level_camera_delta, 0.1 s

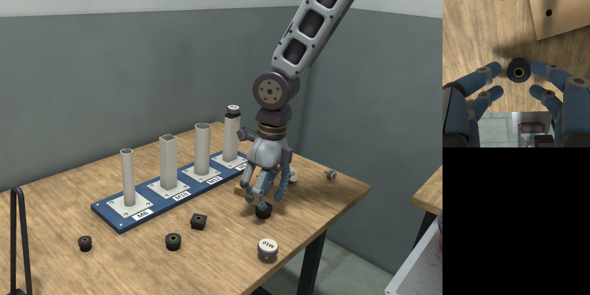R 121 448 684, 1 100 0, 70 0 71, 37, tips 19 -26 147, 18 27 147, -18 26 147, -18 -27 147. Base. Camera 1261, 2 44 90, 100 -6 0

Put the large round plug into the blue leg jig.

R500504501500500500499t500500500i500500500m500500500r500500500 B500500500
